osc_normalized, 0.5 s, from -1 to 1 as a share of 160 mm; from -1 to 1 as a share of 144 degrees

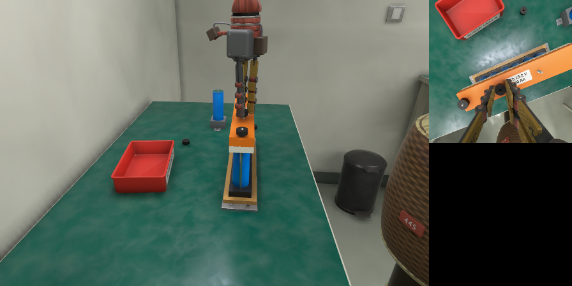R 512 -255 205, -1 0 -100, -65 -76 1, 23. Base. Camera 725 379 444, -19 -87 -45, -98 22 -1

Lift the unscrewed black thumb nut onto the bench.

[0.004, 0.000, 0.072, 0.001, 0.002, -0.008, 0.79, 0.000, 0.000, 0.000]
